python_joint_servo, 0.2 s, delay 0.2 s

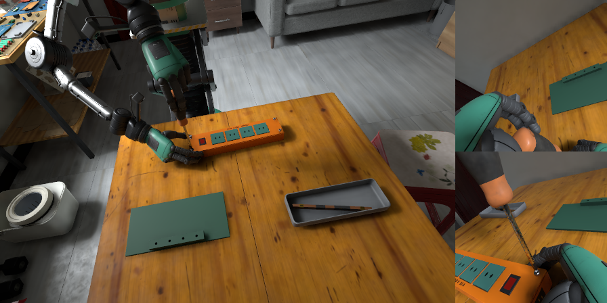R joints 40 35 -66 85 103 -19 4, 475 31 705, -24 80 -55, 96 27 -2, 68, tips 15 7 124, 24 91 125, 6 90 125, -10 43 56, -22 42 51. L joints 113 21 -110 107 63 -86 111, 506 25 901, 0 4 -100, -92 -38 -1, 24, tips 14 -27 124, 23 -65 125, 6 -67 126, -10 -43 56, -21 -38 54. Torso joints 219. Base. Camera 969 127 1237, -64 1 -77, 13 99 -10
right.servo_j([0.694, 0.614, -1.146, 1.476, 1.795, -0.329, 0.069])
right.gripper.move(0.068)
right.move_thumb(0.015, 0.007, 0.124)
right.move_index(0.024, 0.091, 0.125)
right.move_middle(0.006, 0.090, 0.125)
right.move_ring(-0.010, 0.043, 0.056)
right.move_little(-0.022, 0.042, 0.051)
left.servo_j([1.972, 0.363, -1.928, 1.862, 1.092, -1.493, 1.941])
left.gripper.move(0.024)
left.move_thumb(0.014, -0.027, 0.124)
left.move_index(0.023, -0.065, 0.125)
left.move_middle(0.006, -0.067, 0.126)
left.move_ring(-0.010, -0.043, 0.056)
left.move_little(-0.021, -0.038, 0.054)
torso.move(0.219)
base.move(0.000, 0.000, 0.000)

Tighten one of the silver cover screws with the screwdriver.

right.servo_j([0.702, 0.619, -1.151, 1.485, 1.790, -0.330, 0.080])
right.gripper.move(0.054)
right.move_thumb(0.015, 0.036, 0.121)
right.move_index(0.023, 0.076, 0.125)
right.move_middle(0.006, 0.075, 0.123)
right.move_little(-0.021, 0.042, 0.051)
left.servo_j([1.882, 0.097, -1.863, 1.407, 1.428, -1.909, 2.511])
left.gripper.move(0.009)
left.move_thumb(0.017, -0.054, 0.115)
left.move_index(0.022, -0.054, 0.121)
left.move_middle(0.006, -0.052, 0.120)
left.move_ring(-0.011, -0.043, 0.055)
left.move_little(-0.020, -0.038, 0.054)
torso.move(0.216)
